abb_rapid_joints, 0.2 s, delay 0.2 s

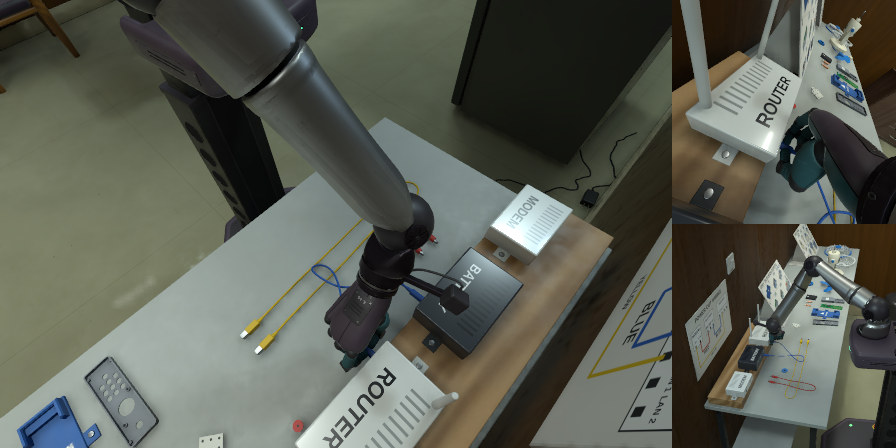R joints 35 73 28 86 83 -57 -26, 555 -240 51, 16 -2 -99, -13 -99 0, 0, tips 16 39 105, 18 57 107, 7 45 62, -10 43 56, -22 42 51. Torso joints 779. Base. Camera 621 -337 621, -38 37 -85, 77 63 -7
MoveAbsJ [35.0,72.6,28.4,86.3,82.7,-56.8,-25.7], vmax, fine, tool0;
g_MoveTo 0.0;
Set_thumb [16.1,38.5,104.6];
Set_index [18.5,57.2,107.4];
Set_middle [6.6,44.7,62.0];
Set_ring [-10.0,43.1,55.7];
Set_little [-22.1,42.3,50.7];
Set_torso [779.1];
Set_base [0.0,0.0,0.0];

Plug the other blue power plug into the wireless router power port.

MoveAbsJ [35.0,72.7,28.4,86.1,82.6,-56.4,-26.1], vmax, fine, tool0;
Set_thumb [22.0,63.2,84.5];
Set_index [25.7,29.7,84.2];
Set_middle [6.6,44.7,62.1];
Set_ring [-10.1,43.0,55.6];
Set_little [-21.7,42.4,50.8];
Set_base [0.1,0.0,0.0];
